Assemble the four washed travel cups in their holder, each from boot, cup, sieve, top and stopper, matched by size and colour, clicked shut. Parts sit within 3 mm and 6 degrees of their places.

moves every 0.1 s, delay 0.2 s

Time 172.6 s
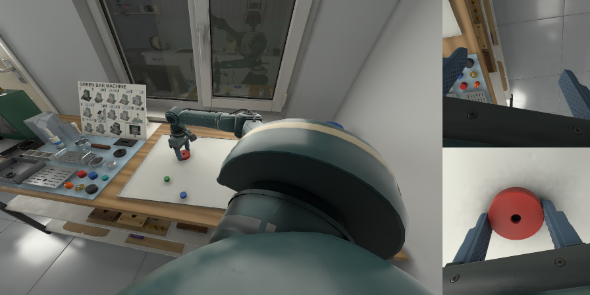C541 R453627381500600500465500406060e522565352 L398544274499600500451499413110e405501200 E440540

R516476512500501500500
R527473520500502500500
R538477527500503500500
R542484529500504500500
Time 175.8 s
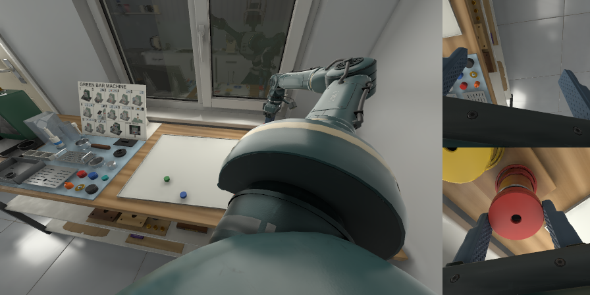C541 R559602407500600500443500418060e574526337 L398544274499600500451499413110e405501200 E440540

R500511500
R500511500
R500511500
R500511500
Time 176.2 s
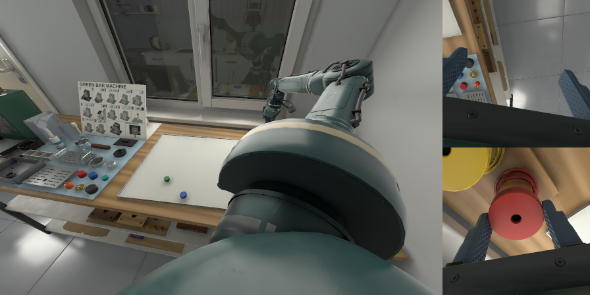C541 R559606407500600500443500418060e573527337 L398544274499600500451499413110e405501200 E440540

R500512500
hold
hold
R499505500
R500500500499500500511
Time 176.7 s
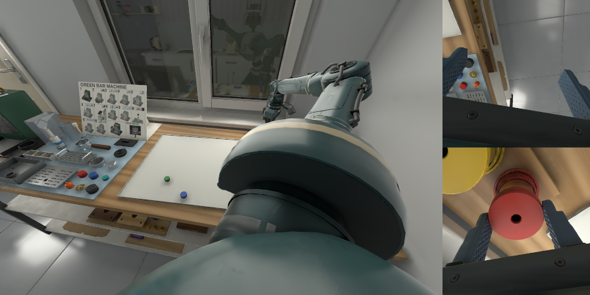C541 R559607408500600501442500418060e573528338 L398544274499600500451500413110e405501201 E440540

R500499500
R500499500500500500500
hold
R500498500
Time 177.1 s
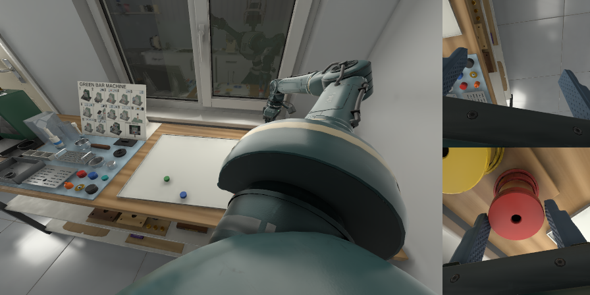C541 R559606407500600500443499418071e573527337 L398544274499600500451499413110e405501200 E440540

R500492500
R498482498500500500468
R491471492500498500500
R482466485500496501500
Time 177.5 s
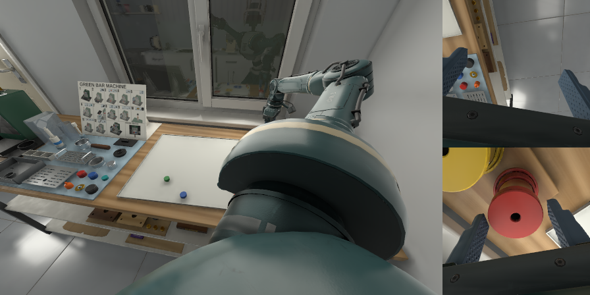C541 R559605407500600500443500418071e573527337 L398544274499600500451499413110e405501200 E440540

R472474476501493502500
R463487469501491503500
R458500464500490504500
R457507463500490504500
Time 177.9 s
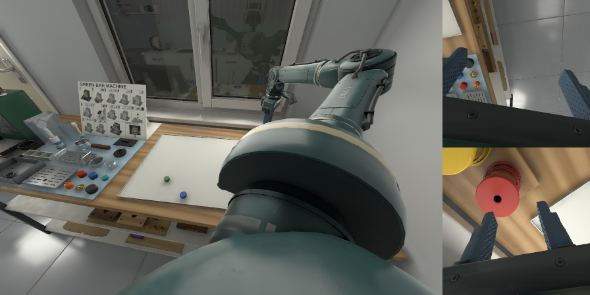C541 R552593402499600501447500415044e577521332 L398544274499600500451499413110e405501200 E440540

R457511463500490504500
R457511464500489504500
R457511463500489504500
R457511463501490504500
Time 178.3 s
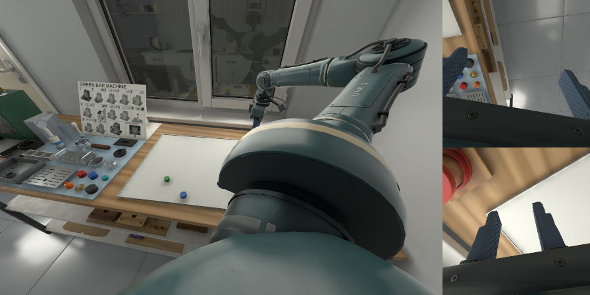C541 R533595384493600501462498408039e580517327 L398544274499600500451499413110e405501200 E440540

R457511463501490504500
R457511463500490504500
R457511463500490504500
R457511463501490504500
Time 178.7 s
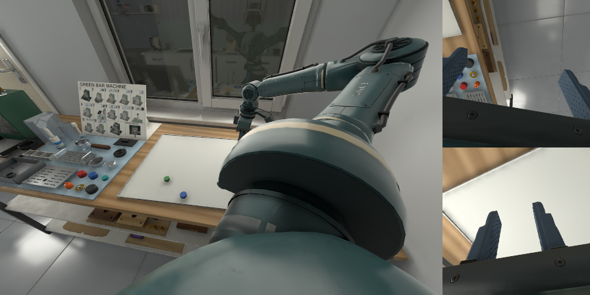C541 R516600369488599501476498403039e579518329 L398544274499600500451499413110e405501200 E440540

R456511463501489504500
R457511463500489503500
R457511463500490503500
R457511462500490504500
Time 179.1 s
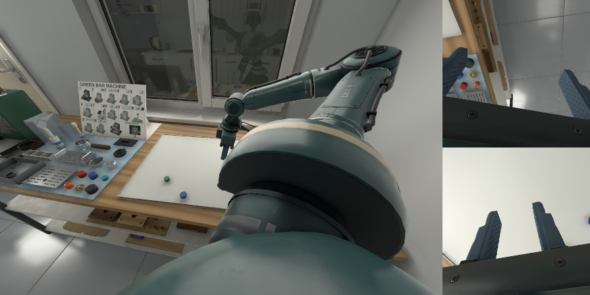C541 R498604353483599500491498400039e574523336 L398544274499600500451499413110e405501200 E440540

R457511462501490504500
R457511463501490504500
R458513464501490504500
R462516467500491503500
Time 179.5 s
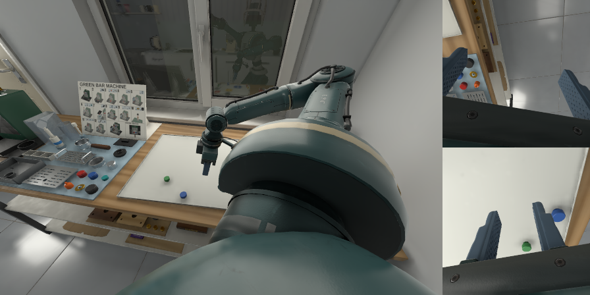C541 R483608339479598498503499400039e566533343 L398544274499600500451499413110e405501200 E440540

R473518476500493502500
R485517487
R494511494500499501500
hold
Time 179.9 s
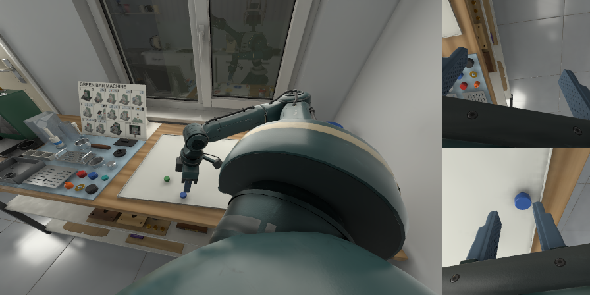C541 R467615325475597495517500401039e551551350 L398544274499600500451499413110e405501200 E440540

hold
hold
R496507500
R493514499
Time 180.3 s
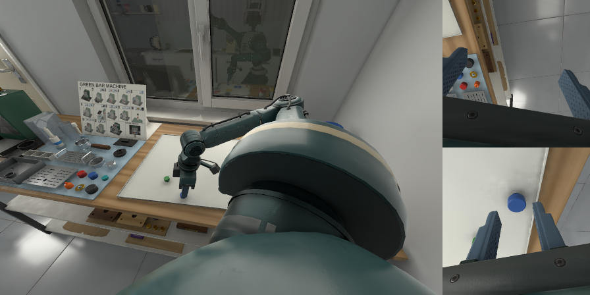C541 R466617324475597495517500401039e551552351 L398544274499600500451499413110e405501200 E440540

R493518498
R496517499
R499512500
hold
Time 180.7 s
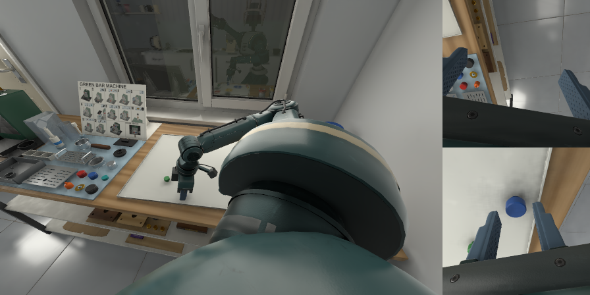C541 R464623324474597495517500401039e548555351 L398544274499600500451499413110e405501200 E440540

hold
R500499500500500500474
hold
hold
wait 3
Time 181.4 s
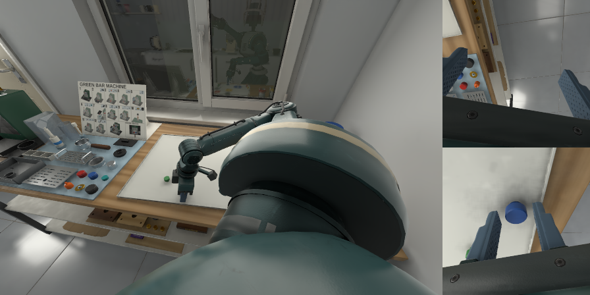C541 R464625324475597495517500401039e547556351 L398544274499600500451499413110e405501200 E440540

hold
hold
R500499500
R503492502500501500500
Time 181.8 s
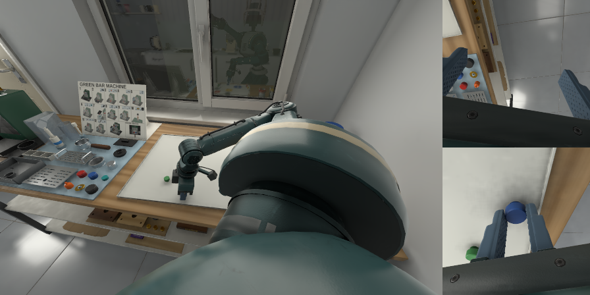C541 R464625324474597495517500401023e547556351 L398544274499600500451499413110e405501200 E440540

R508483506500503500500
R520476515500509500500
R533474525500514500500
R541477530500518500500
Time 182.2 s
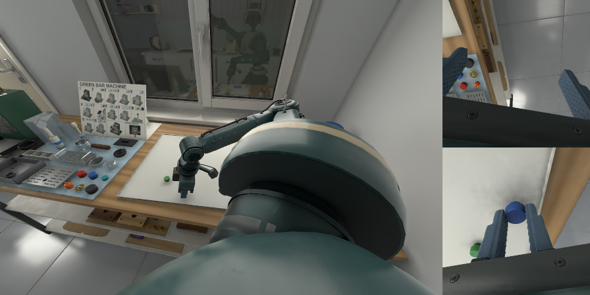C541 R465621325474597496515500401023e549554351 L398544274499600500451499413110e405501200 E440540

R545482533500519500500e539446476
R546486533500520500500e536452471
R547488533500520500500
R548489532500520500500
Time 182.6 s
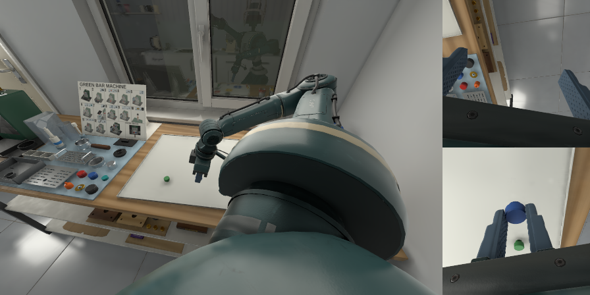C541 R483611339474597503488500401023e569529341 L398544274499600500451499413110e405501200 E440540

R549489532500520499500
R550488530500520499500
R550488528500520500500
R551489527500520500500e516483468
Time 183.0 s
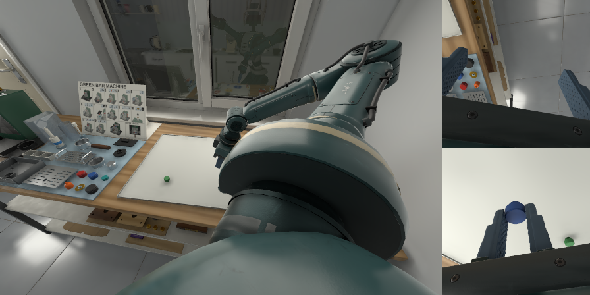C541 R500607350476597509463500407023e577516331 L398544274499600500451499413110e405501200 E440540

R551489526500520500500
R552489525500520500500
R553488524500520499500
R553489523500520499500
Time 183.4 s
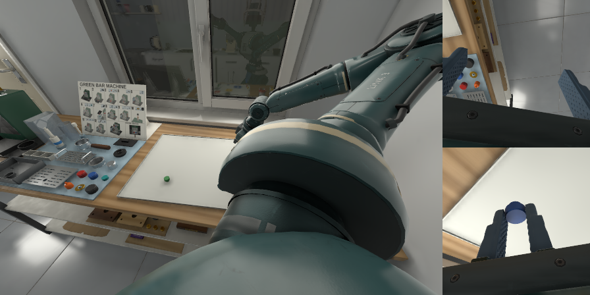C541 R523602363480597516435499424023e585507314 L398544274499600500451499413110e405501200 E440540

R553489523500521500500
R553489522500520500500
R553488521500520499500
R554488520501520499500
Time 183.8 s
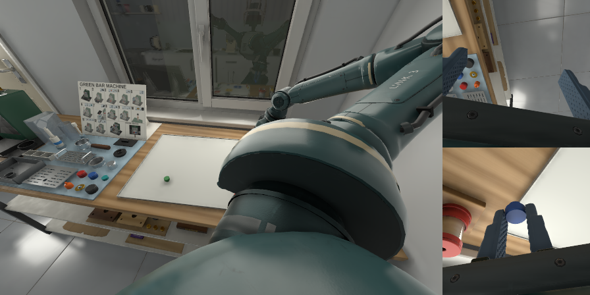C541 R545597373485597521416499446023e588505306 L398544274499600500451499413110e405501200 E440540

R554489519500520500500
R555489519500520500500
R554489517500520499500
R555489516500520499500
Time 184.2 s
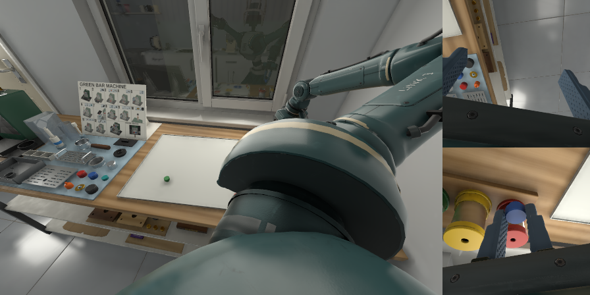C541 R568592382492597524404499472023e590506303 L398544274499600500451499413110e405501200 E440540

R556488515500521500500
R556489513500520500500
R556489510500520499500
R556489508501520499500
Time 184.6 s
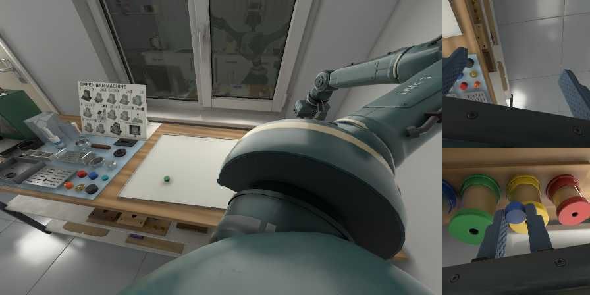C541 R590587389500597525400499501023e590508305 L398544274499600500451499413110e405501200 E440540

R556490507501520499500
R557493506500520500500
R553497505500519500500
R539504504500514499500
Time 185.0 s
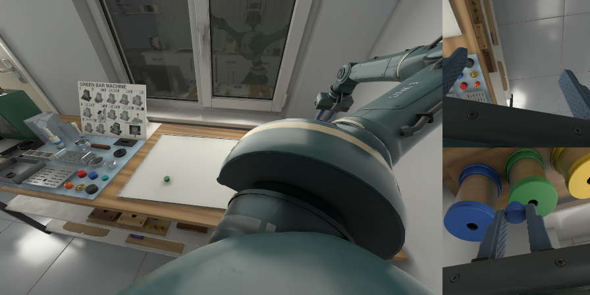C541 R611584392507597525403500526023e590511308 L398544274499600500451499413110e405501200 E440540

R524508502500509499500
R511506501
hold
R500500500
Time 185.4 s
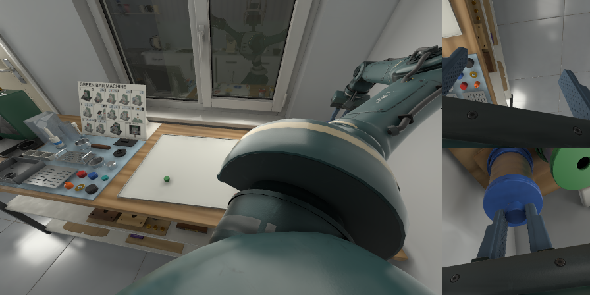C541 R627585394511597523411500545023e590519314 L398544274499600500451499413110e405501200 E440540

hold
R500501501
R502501505
R504503508
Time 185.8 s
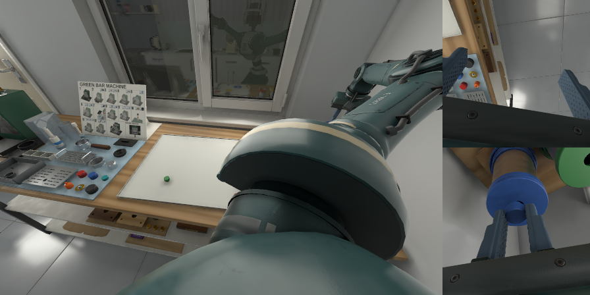C541 R629585394512597523411500546023e590519315 L398544274499600500451499413110e405501200 E440540

R504505508
R503507505
R501509503
R500510501
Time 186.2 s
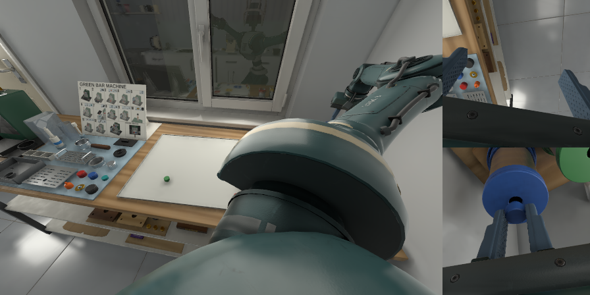C541 R630587397512597523411500546023e589523319 L398544274499600500451499413110e405501200 E440540

R500510501
R500509500
R500510501
R500511501
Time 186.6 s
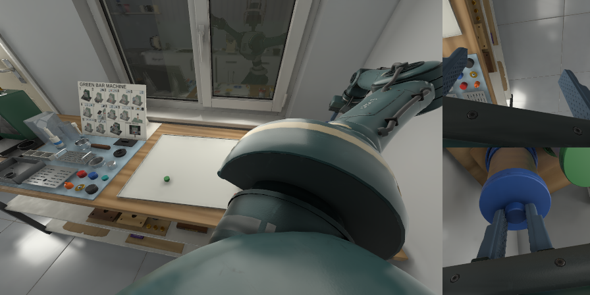C541 R630591398512597523411500546023e589525319 L398544274499600500451499413110e405501200 E440540

R500512501
hold
hold
R499505500
R499500500498500500512
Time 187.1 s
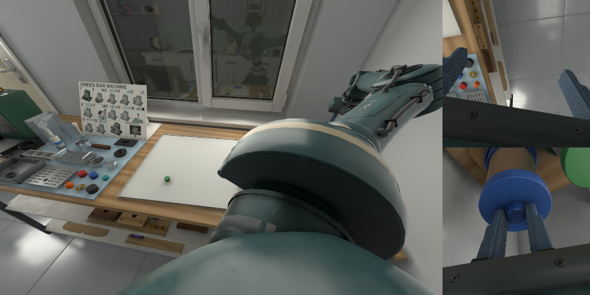C541 R631591398512596524411500546023e589526320 L398544274499600500451500413110e405501201 E440540

R499499499
hold
hold
R500498500
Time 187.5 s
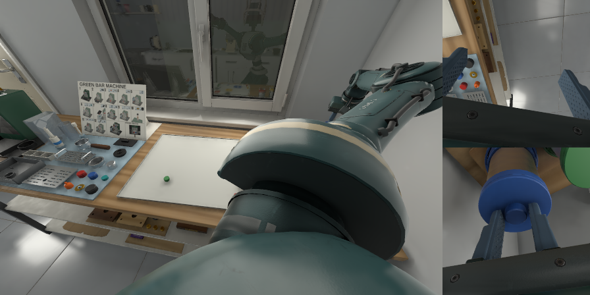C542 R630591397512597523411500546035e589525319 L398544274499600500451499413110e405501200 E440540

R497492499500499500500e499491497
R490484495500497500500e500480491
R475479487499494500500e503469477
R461480479498490500500e504464467
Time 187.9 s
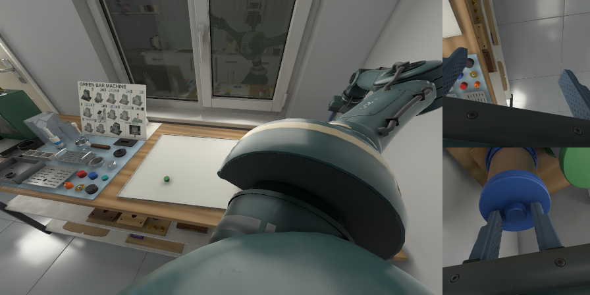C542 R629589397512597523411501546035e589521317 L398544274499600500451499413110e405501200 E440540

R451484475498487500500e501463465
R447490473498486500500
R446494473497486500500
R448497474497487500500
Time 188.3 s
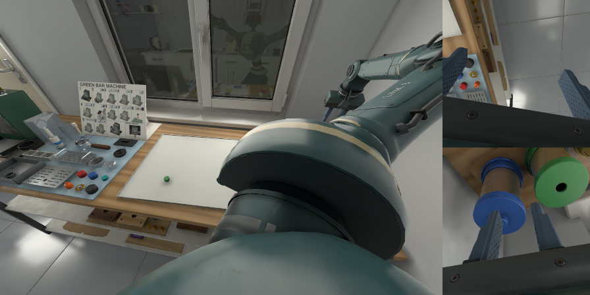C541 R613581388510597522405502532035e589506304 L398544274499600500451499413110e405501200 E440540

R458499480498490500500
R469501486498492500500e507504485
R476502489498493501500e524535482
R478502490499495501500e530554481
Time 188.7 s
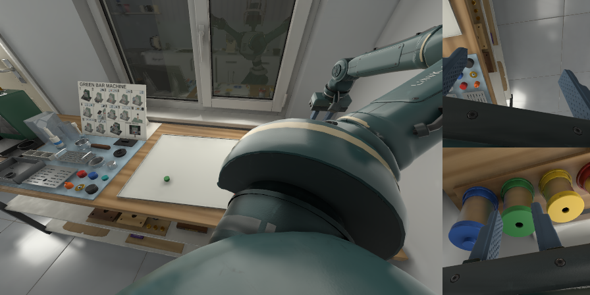C541 R595580379507598521402504517035e588500297 L398544274499600500451499413110e405501201 E440540

R476501489499495500500e522549487
R463501485498492499500e513534493
R451503482498488499500e506517497
R444505480497486499500e501504503
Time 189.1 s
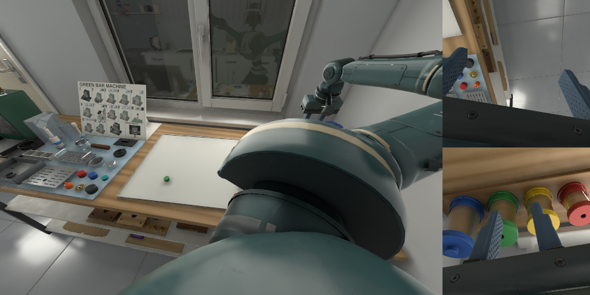C541 R583580373505598519400504507035e598519290 L398544274499600500451499413110e405501200 E440540

R444506480497486500500
R443506481497486500500
R442507482497486500500
R442508483497487500500
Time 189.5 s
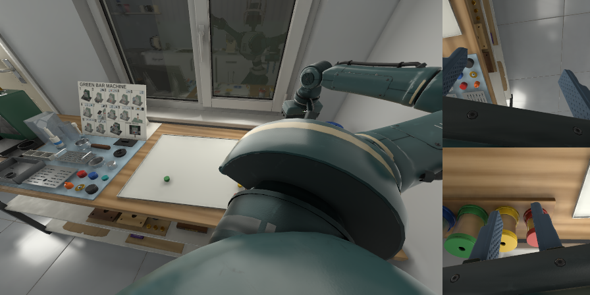C541 R561582365503598517401505488035e598520293 L398544274499600500451499413110e405501200 E440540

R442509483497487500500e491502533
R443509484497486500500e489505538
R443510484498486500500e484507543
R443511485498487500500e478510548
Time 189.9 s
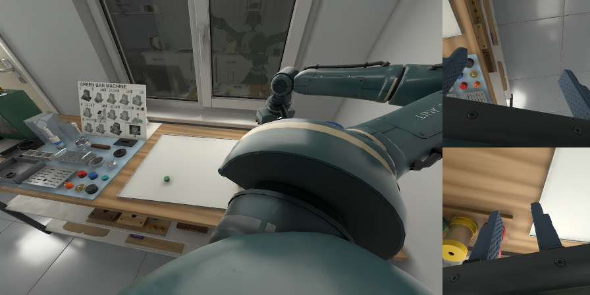C541 R540585358502599514404506471035e595519302 L398544274499600500451499413110e405501200 E440540

R442511485497487499500
R442512486497487500500
R442513487498486500500
R443513489498487500500
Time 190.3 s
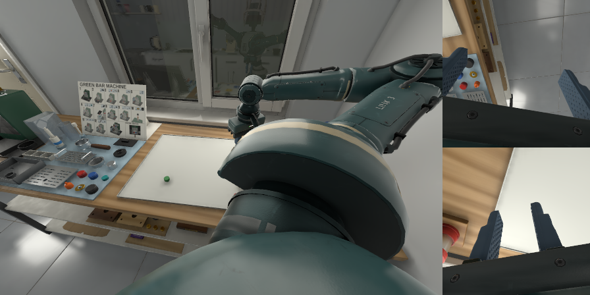C541 R514590351501599510413506451035e583525327 L398544274499600500451499413110e405501200 E440540

R443514490497487500500
R443516491497487500500
R443517492498487500500
R444519494498487499500
